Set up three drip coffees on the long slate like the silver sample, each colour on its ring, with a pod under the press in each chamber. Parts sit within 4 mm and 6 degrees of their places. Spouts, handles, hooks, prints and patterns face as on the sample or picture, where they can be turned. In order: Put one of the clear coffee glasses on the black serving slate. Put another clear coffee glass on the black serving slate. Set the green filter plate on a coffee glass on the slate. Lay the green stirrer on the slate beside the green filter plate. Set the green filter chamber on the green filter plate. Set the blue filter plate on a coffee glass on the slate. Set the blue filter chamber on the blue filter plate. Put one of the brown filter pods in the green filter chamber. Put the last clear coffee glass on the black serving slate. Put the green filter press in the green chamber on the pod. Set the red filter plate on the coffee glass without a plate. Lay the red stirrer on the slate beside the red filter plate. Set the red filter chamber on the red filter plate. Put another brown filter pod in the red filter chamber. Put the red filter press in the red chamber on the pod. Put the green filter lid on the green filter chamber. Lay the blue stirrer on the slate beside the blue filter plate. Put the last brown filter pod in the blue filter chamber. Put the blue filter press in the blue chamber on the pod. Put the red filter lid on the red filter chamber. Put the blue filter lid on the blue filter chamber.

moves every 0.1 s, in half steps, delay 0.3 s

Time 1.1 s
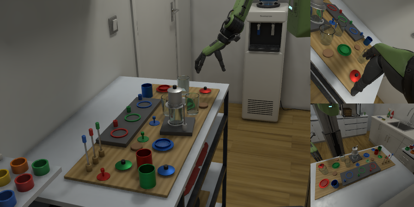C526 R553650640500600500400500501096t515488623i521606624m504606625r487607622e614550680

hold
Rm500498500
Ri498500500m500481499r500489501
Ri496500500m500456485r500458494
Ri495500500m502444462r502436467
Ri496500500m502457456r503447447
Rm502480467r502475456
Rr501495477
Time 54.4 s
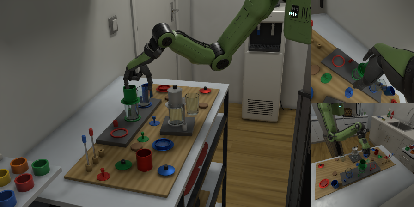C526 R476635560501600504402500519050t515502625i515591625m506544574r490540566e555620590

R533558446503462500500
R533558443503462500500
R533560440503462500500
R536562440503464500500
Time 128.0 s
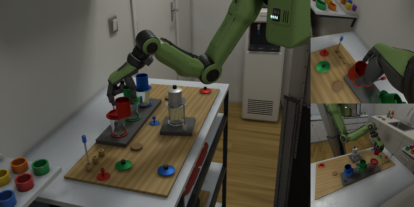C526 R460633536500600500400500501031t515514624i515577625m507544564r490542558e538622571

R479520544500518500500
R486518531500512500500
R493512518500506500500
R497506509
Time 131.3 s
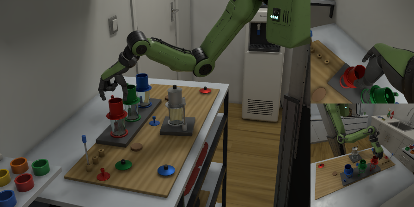C526 R452634545500600501401500514038t515510624i515583625m507543573r490540565e534619576

R556508457508464500500i500502500m500500501r500500501
R564520462507466501500t500497500i500504500r500499502
R557540467506470500500
R543564472506474500500
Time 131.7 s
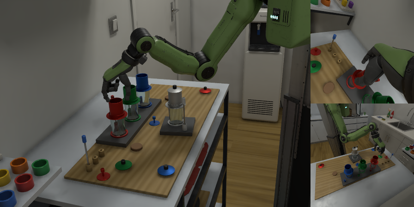C526 R460633535499600507401500489036t515512624i515582626m506544574r490541566e538622570

R529586478503478500500
R517600486500484500500
R508600491500490500500
R504594496500492500500
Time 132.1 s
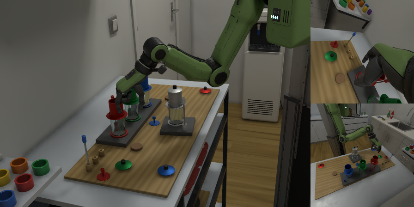C526 R469645530497599510405500470038t515510624i515583626m506543574r490540567e549628569

R501580499
R501558499
R500532500499498501500
R500514500
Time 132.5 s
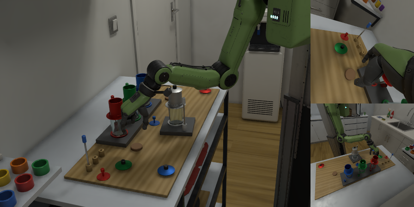C526 R470664529497599510407501464038t515510624i515583626m506543574r490540567e556630570

hold
hold
hold
hold
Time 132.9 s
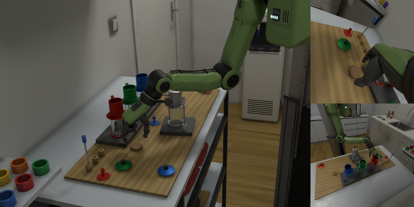C526 R470668528496599510407500463038t515510624i515583626m506543574r490540567e557631570

R500498500
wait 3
R499510499
R499524499t500503500i500497500
R499532499501498499500t500505500i500496500m500500499r500500499
R500534500t500503500i500497500m500501500
R500526500500498500500t500504500i500497500m500500499
R501520501t500499500i499500500m500500501
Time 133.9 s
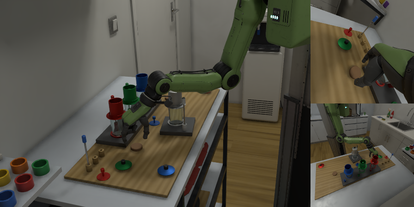C526 R470671528496599510407500463036t515512624i515582626m506543574r490540566e558631569

R500510500t500499500i500501500
R501504499i500501500
hold
Rt500504500i500495500
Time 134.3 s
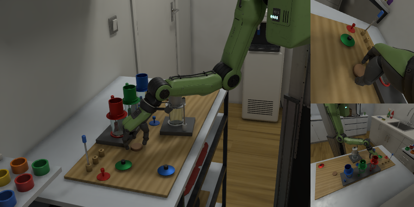C526 R470676528496599510408500462032t515515625i515579626m506543574r490540566e558631569

R500500500t500505500
Rt500505500i500495500m500500499
Rt500505500i500494500
Rt500504500i500494500
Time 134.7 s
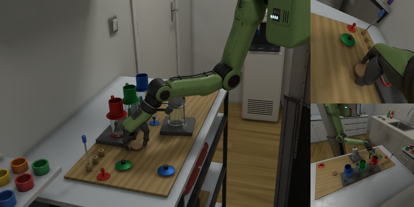C526 R470676528496599510408500462029t515516625i515577626m506543575r490540566e558631569

Rt500504500i500494500
Rt500502499i500496499
Rt501506499i501493499m500500498r500501498
R500498500m500500497r500500497
R500486500t501507499i501493499m500500497
R500470500500502500500t500507499m500500497r500500497
R500444500m500500497r500500497
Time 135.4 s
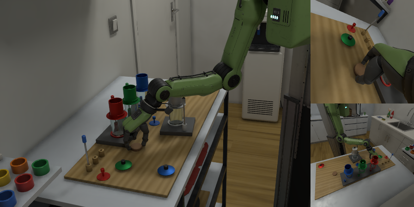C526 R470676528496599510408500462024t515519624i515573626m506543572r490541564e558631569

R500424500500504500500
R499404499500506500500m500500497r500501498
R500396500500506500500
R500392503500508500500
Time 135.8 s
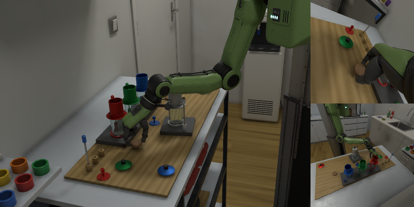C526 R470666528496599510407500464024t515519624i515573626m506543569r490540561e557630570

R502394507501510499500
R502400518501512499500
R500412531500518500500
R494436547500524500500
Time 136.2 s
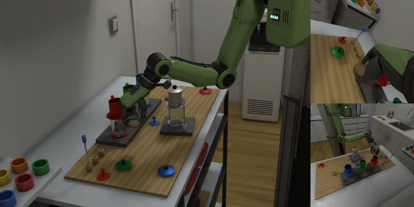C526 R470647529496599510405500468024t515519624i515573626m506543567r490541559e550628569

R482460555500530500500
R458480557501532499500
R436494552501530499500
R429508545500524500500
